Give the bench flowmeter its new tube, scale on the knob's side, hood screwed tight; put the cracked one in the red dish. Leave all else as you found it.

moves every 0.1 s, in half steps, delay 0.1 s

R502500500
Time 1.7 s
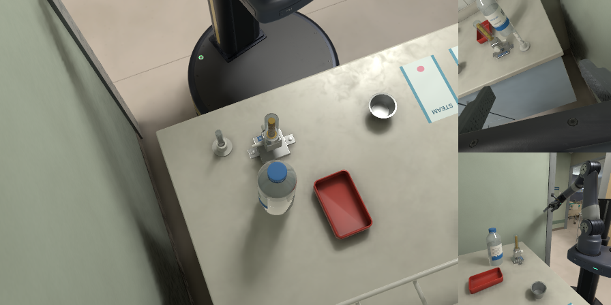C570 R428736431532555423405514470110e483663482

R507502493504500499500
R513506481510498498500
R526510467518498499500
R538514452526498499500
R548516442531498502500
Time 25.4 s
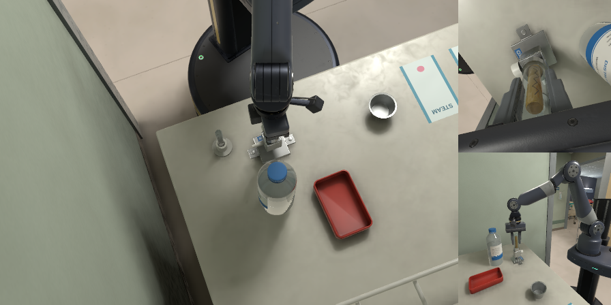C570 R503773361500600500531500405029e505673435

R500498500498380500500
R500498500500380500500
R500496500500382500500
R500496500498382498500
R500496500498380498500
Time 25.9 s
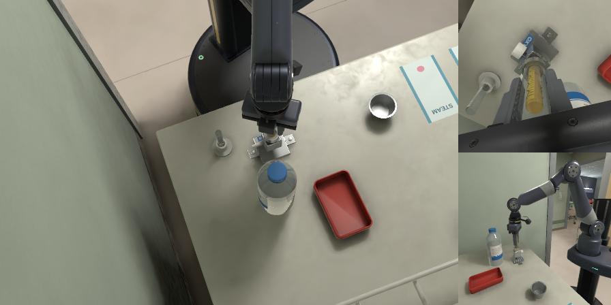C570 R503773361500600500599500485029e505673435

R500496500500382500500
R500496500500380498500
R500496500498378498500
R500496500500380498500
R500496500500382498500
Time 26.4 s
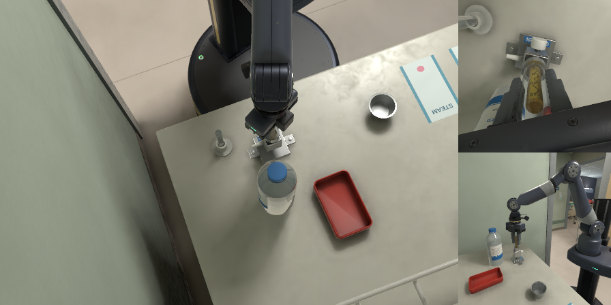C570 R503772361500600500556500583029e505673435

R500496500500380498500
R500496500500380498500
R500494502500378498500
R500494502500378498500
R500494502500382498500
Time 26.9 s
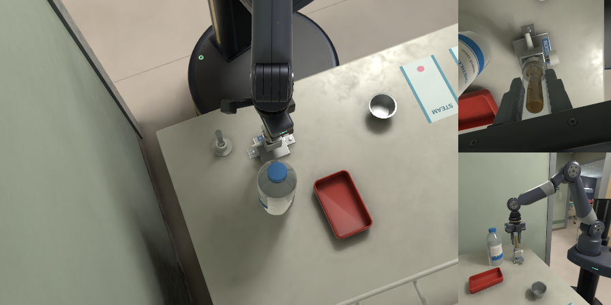C570 R503772361500600500450499587029e506673435

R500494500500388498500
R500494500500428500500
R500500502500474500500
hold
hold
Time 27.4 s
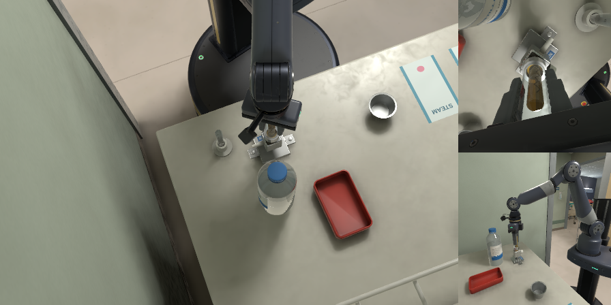C570 R503772361500600501404500529029e506673435

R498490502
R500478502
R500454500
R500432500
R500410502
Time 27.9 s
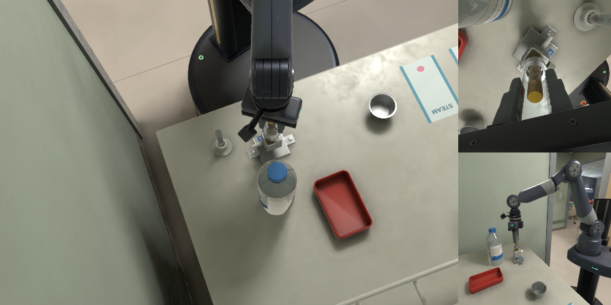C570 R503767361500600500404500529030e506672437

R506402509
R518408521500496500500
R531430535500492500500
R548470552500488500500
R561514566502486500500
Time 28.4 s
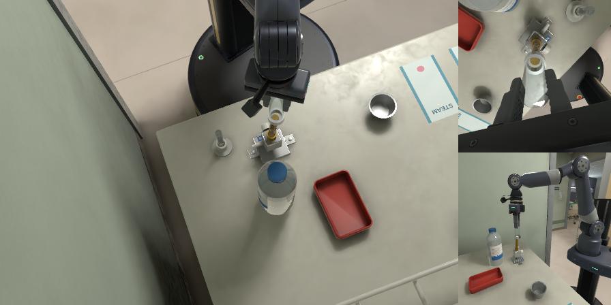C570 R507744364499600499404500526029e507667447

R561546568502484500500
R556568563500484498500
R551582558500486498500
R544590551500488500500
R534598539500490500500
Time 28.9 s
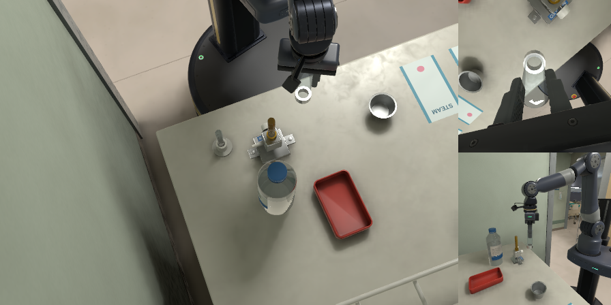C570 R522757381500600500401500513028e511663457

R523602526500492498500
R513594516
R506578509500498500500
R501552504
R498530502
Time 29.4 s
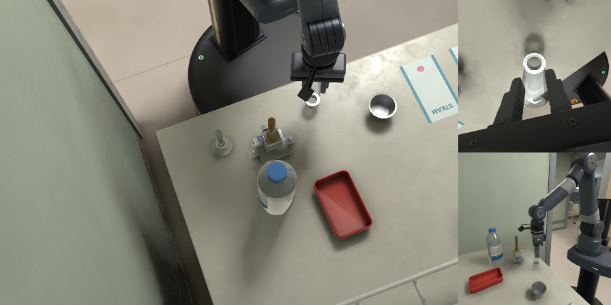C570 R528782388500600500400500507028e515667448

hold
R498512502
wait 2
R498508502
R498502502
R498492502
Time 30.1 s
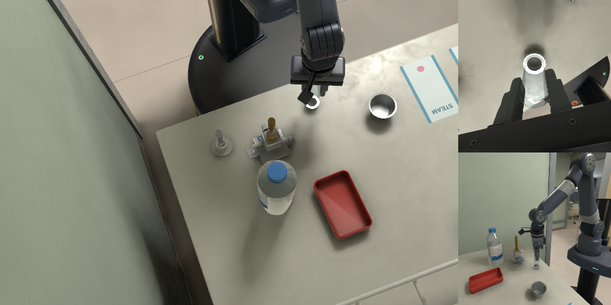C570 R528785388500600500400500507028e515667447

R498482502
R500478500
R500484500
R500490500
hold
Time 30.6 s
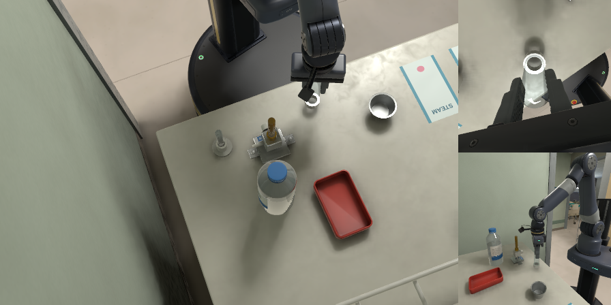C570 R528781388500600500400500507028e515666449

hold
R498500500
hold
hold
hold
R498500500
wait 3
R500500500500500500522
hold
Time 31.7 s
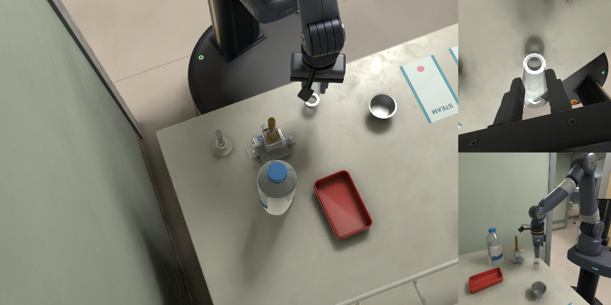C570 R528781388500600500400500507028e514666449

hold
hold
hold
hold
R500490500
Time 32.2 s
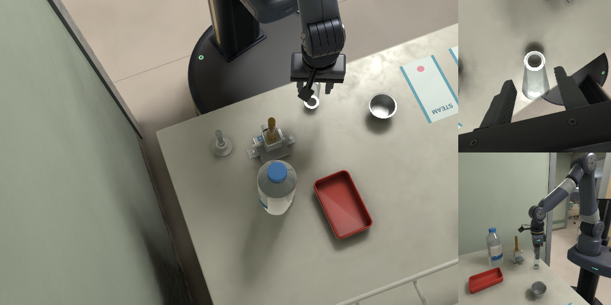C570 R528781388500600500400500507050e514666449

R500474500
R498450500498500500500
R496426499496502503500
R491418496492506510495
R482428489481510520500
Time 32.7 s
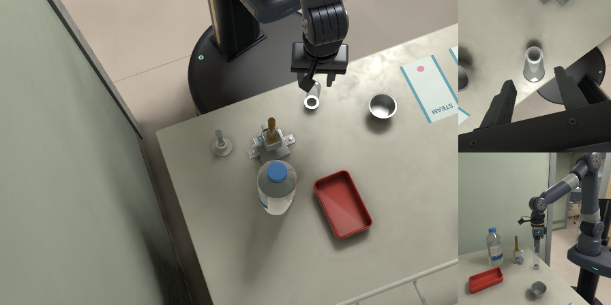C570 R527769387498600498400498508050e513664456

R472442481469516528500
R462456472455520533500
R456462461445522532500
R451468456440522527500
R448476451439520519500
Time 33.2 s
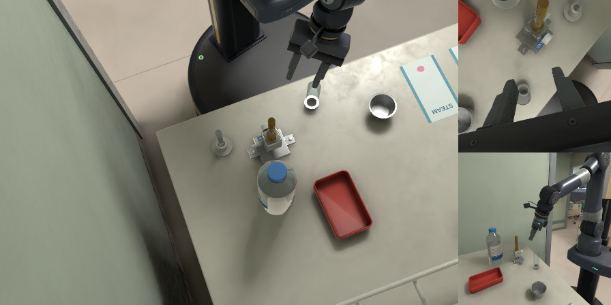C570 R518755380470588465407480529045e512661468

R449486446439516511500
R454500448445510502500
R461516452457504496500
R470530459468500494500
R478542469482498493500
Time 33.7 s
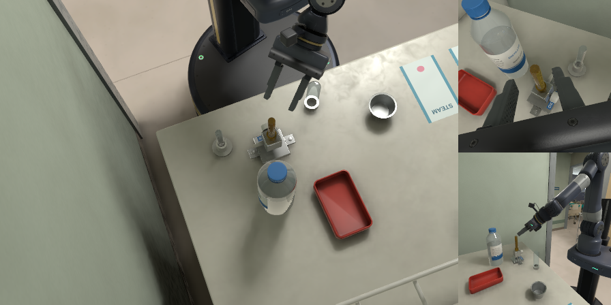C570 R506754366461561432411495546045e512661467

R483548475491498496500
R486548478
R491538483500500498500
R494526489
R495514495
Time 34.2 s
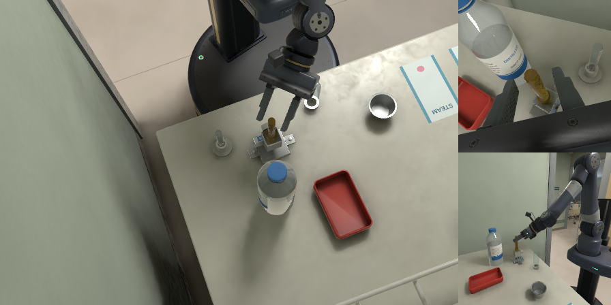C570 R503766360464559428411500545045e513664454

hold
hold
R500500502
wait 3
R500500500500500500493
hold
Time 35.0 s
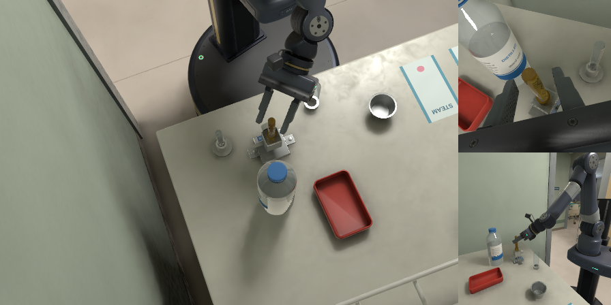C570 R503767360464559428411500545045e514665452

R498498500500500500493
R498498500500500500493
R500500500500500500493
R500500500500500500493
R500498500500500500493
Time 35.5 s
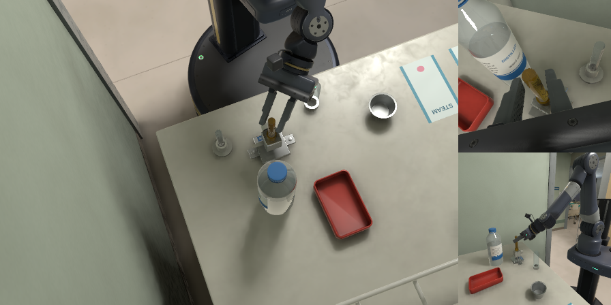C570 R503767360463559428411500545029e514665451

R498498500500500500493
R498500502500500500493
R500500502500500500493
R500500500
R500500500500500500494
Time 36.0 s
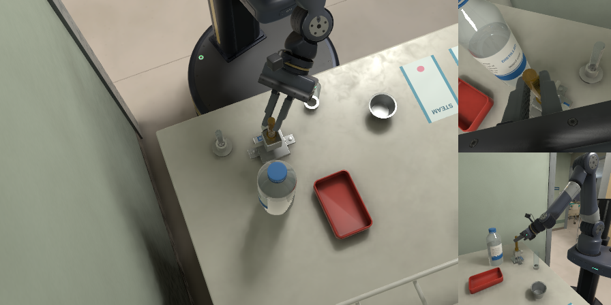C570 R503767360463559428411500545015e514665452

R500498500
R500490500
R500478500
R500462500500502498500
R504452497497504494500
